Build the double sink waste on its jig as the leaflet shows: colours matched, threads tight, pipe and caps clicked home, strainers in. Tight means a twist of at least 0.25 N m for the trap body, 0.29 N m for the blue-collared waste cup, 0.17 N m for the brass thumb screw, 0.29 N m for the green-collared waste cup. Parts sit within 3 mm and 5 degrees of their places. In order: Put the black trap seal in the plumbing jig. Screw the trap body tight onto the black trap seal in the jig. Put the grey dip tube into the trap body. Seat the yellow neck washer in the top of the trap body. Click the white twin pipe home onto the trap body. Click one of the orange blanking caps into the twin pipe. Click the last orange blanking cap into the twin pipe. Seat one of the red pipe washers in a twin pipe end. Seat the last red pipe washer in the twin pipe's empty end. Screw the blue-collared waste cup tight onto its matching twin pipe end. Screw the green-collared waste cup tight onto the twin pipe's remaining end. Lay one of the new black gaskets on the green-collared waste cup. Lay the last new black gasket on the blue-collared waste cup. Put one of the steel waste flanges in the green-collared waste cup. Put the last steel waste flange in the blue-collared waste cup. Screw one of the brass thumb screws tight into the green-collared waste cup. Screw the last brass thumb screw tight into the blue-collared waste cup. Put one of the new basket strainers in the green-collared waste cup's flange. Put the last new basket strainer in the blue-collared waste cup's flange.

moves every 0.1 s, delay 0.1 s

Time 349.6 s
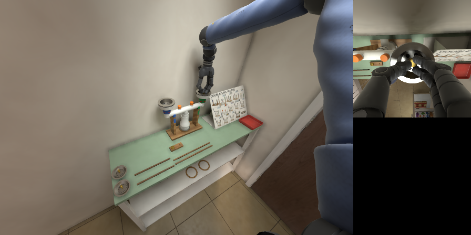C538 R550596450500600499596500530000t500490676i515510679m485511679e596479351 E492538

R499500498500547499500t500521488i500482490m500481490
R499500498500551500500i500483491m500481491
R499500498500551500500
R499500498500552500500
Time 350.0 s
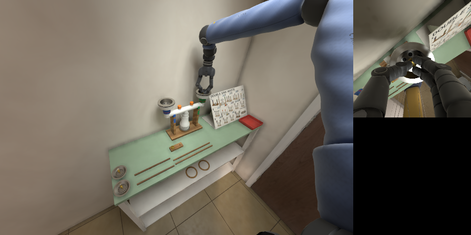C538 R550596450500600499591499459000t500490676i515510678m485511678e600486353 E492538

R499500498500552500500e506518508
R499500498500552500500
R499500498500551500500
R499500498500549501500
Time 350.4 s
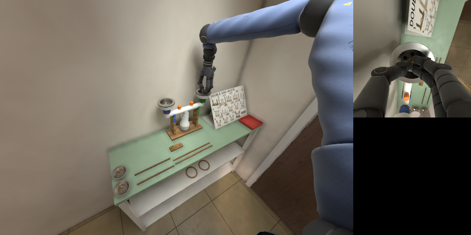C538 R550596450500600500537500407000t500490676i515509678m485511678e604492355 E492538

R499500498500549501500e504514506
R499500499499550500500
R499500499499550500500
R499500499500549500500
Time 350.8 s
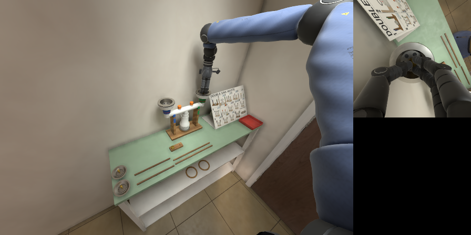C538 R550596450499600499465499406000t500490676i515510678m485511678e607497357 E492538

R499500498500549500500
R499500498500549501500e503513505
R499500499500549501500
R499500499500548500500e499507503
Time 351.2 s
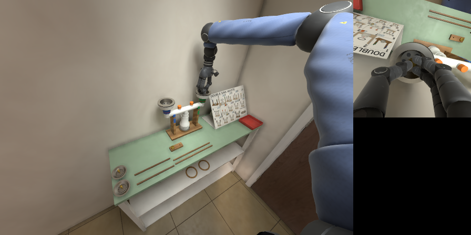C538 R550596450499600500412499453000t500490676i515510678m485511679e609502358 E492538

R499500499500547500500e496500502
R499500499500546500500e493490499
R499500499500543500500e494491499
R499500499500535500500e494492499
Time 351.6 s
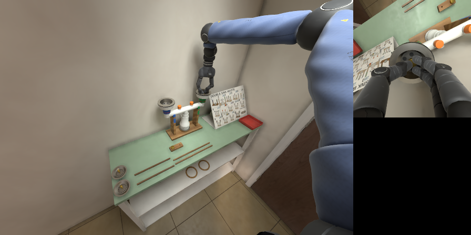C538 R550596450500600501402500519000t500490676i515510678m485511679e608498357 E492538

R499500499500528501500e493490498
R499500499500524500500e492490498
R499500499500523500500e492492499
R499500499500523500500e494494499
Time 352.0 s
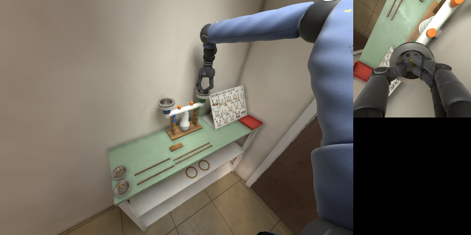C538 R550596450500600500416500554000t500490675i515510678m485511679e605493356 E492538

R499500499501524500500
R500500499501524500500
R500500499500524500500e500508504
R499500499500524500500e495499501
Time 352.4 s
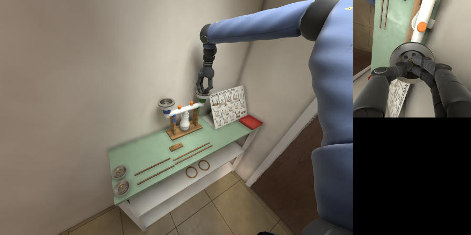C538 R550596450500600501440500580000t500490675i515510678m485511679e605493356 E492538

R499500499500522500500e495497500
R499500499500517500500
R500500499500512500500
R499498498500495500500
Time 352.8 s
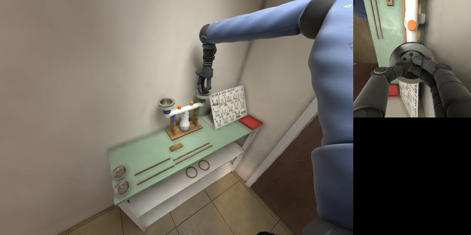C538 R550596450501600500462500592000t500490675i515510678m485511679e604492355 E492538

hold
hold
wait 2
Rt500518490i500484492m500483491
Rt500508496i500493496m500492496
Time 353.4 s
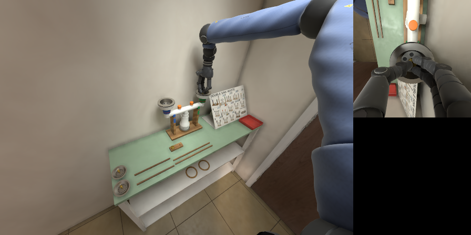C538 R550596450501600500455500589000t500490675i515510678m485511678e604491355 E492538

Rt500496500i500503499m500502499
Rt500492501i500507500m500506500
Rt500490502i500508501m500507500
Ri500506501
Rt500498501i500502500m500502500
hold
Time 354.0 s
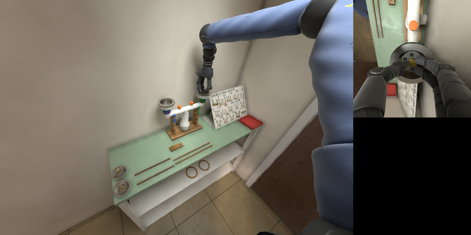C538 R550596450500600500455500589014t500481677i515517678m485518678e604491355 E492538

R499498499
R499497499
R499496499
R499496498
R499497498
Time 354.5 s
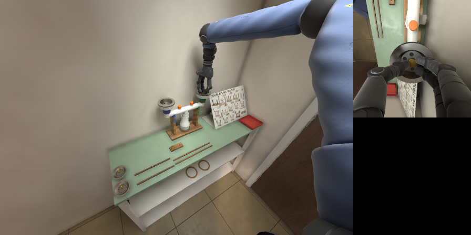C538 R550595450500600500455500589013t500481677i515517678m485518678e604491355 E492538

hold
hold
R499487499t500496500i500505500m500504500
R498477497500499500500
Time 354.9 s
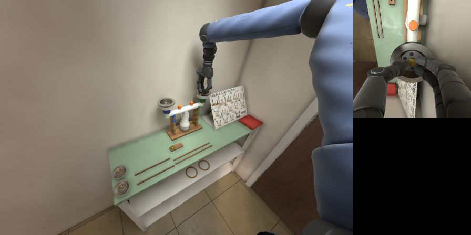C538 R550593450500600500455500589014t500481677i515518678m485518678e604490354 E492538

R493479489500495500500i500504500
R486489479500489500500
R478499468500480500500e505491493
R471507459500471500500e506491492
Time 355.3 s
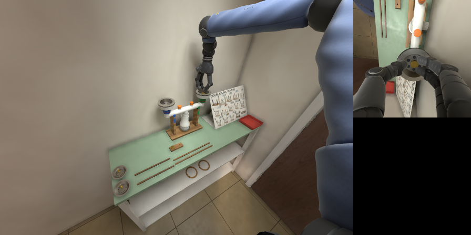C538 R544589442500600501440500580021t500478677i515522678m485521678e606485351 E492538

R468514455500463500500e506495494
R468521456500458500500e504499497
R469526459500454500500
R471530462499452500500e497502503
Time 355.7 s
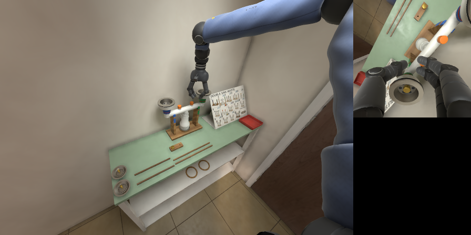C538 R531597424501600502405500531021t500478677i515522678m485521678e608483349 E492538

R474533466499451500500e496507507
R475534469499451500500e500519512
R477535471499451500500
R478536473500451501500
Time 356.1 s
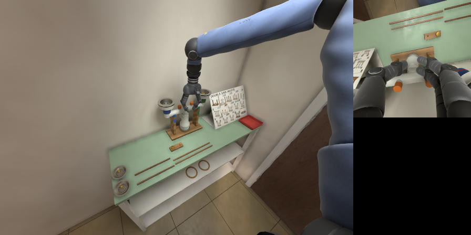C538 R521613411501600500409501459021t500477677i515522678m485521678e606487352 E492538

R477536474500452501500e487509510
R477537474500452500500e482508512
R476539475500451500500e479510514
R475541475500451500500e476512515
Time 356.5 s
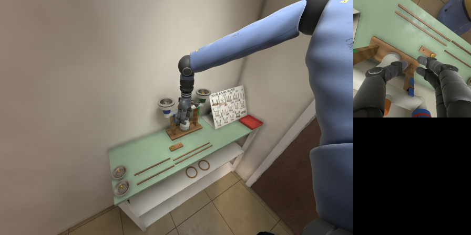C538 R511630400500600500460500408021t500477677i515522678m485521678e598490357 E492538

R474545473500452500500e472515516
R472547472500453501500e469517517
R472545472500458501500e467519517
R472541473500466500500e469522517
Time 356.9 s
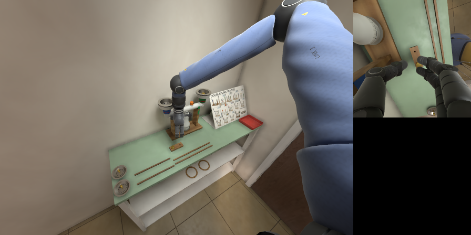C538 R500650388500600499528499404021t500477677i515522678m485521678e583496364 E492538

R478531479500479500500e482529516
R485520485500490501500e497530513
R493509492500496501500e504519507
hold
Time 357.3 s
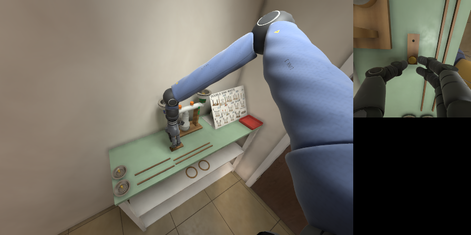C538 R494660382500600499548499412021t500477677i515522678m485521678e578506369 E492538

R498499498
hold
hold
hold
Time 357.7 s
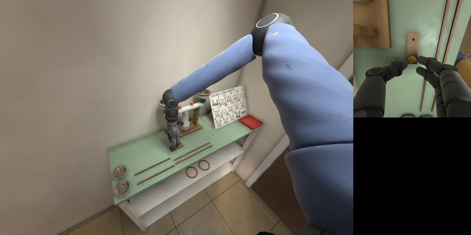C538 R493660382500600499548499412021t500477677i515522678m485521678e578506369 E492538

hold
hold
hold
R500499499
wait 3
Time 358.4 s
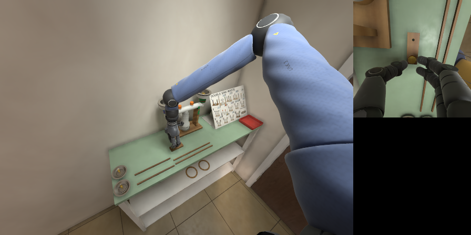C538 R493660382500600499548499412021t500477677i515522678m485521678e578506369 E492538

R499506499501500500500e507517505
R499514498e510531509
R500516499e507525507
R499511499e501514504
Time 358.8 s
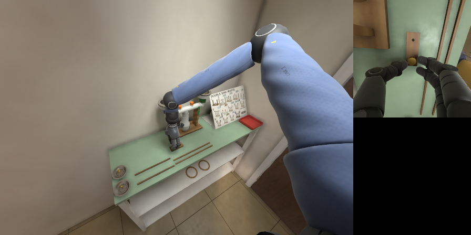C538 R493665382500600500548500412021t500477677i515522678m485521678e580514371 E492538

R499505498
hold
hold
hold
